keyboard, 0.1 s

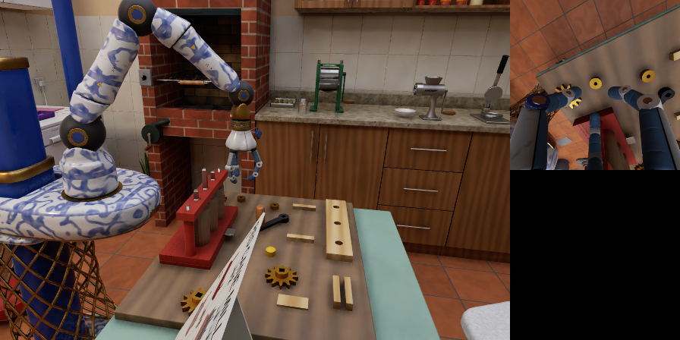R -39 388 986, -1 100 0, 42 0 -91, 47, tips 0 -32 146, 27 16 146, -27 16 147. Base. Camera 496, 0 35 94, 100 -1 0

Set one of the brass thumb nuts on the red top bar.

> f10 e3
